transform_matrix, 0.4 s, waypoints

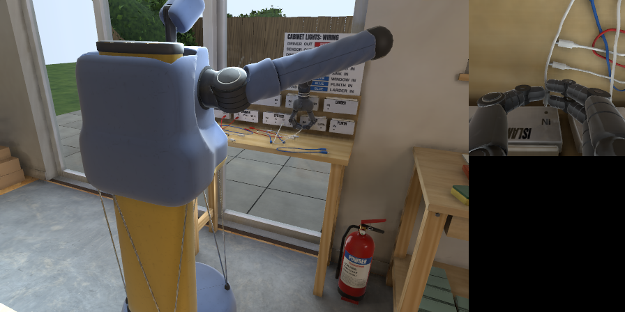R 698 -394 894, 12 -1 -99, 9 100 0, 1, tips 0 -14 159, 15 7 160, -15 13 161. Camera -963 -661 1377, 86 34 -37, 38 -93 1
matrix: -0.989 0.091 0.115 0.698 0.090 0.996 -0.010 -0.394 -0.116 0.000 -0.993 0.894; gripper: 0.001; thumb: 0.000 -0.014 0.159; index: 0.015 0.007 0.160; middle: -0.015 0.013 0.161

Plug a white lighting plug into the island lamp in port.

matrix: -0.990 0.082 0.115 0.700 0.082 0.997 -0.008 -0.394 -0.115 0.001 -0.993 0.894; gripper: 0.000; thumb: 0.000 -0.003 0.153; index: 0.015 -0.002 0.155; middle: -0.015 0.003 0.156
